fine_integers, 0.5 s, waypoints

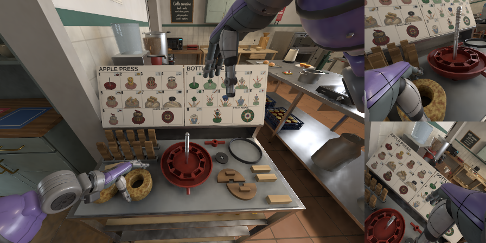R 391 -155 421, 0 0 -100, 100 0 0, 96, tips 15 -12 123, 21 106 124, 4 106 125, -13 107 122. L 385 98 54, -13 -44 -89, -91 40 -7, 96, tips 3 9 122, 23 -119 118, 2 -107 123, -17 -104 120. Base. Head -12 38. Camera 137 -18 518, 77 -16 -61, -21 -98 0
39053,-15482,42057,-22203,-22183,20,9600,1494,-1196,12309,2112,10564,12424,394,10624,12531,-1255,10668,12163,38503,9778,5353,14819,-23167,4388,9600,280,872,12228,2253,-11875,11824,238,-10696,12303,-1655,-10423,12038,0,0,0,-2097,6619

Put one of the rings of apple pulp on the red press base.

39026,-15500,42116,-22220,-22203,-6,9600,1493,-1193,12310,2113,10562,12425,393,10622,12532,-1256,10666,12164,38752,6075,14763,14801,-23129,4325,9198,173,-1309,12528,2270,-12033,11783,298,-9548,12431,-1516,-9098,12249,-43,-36,0,-2082,6634
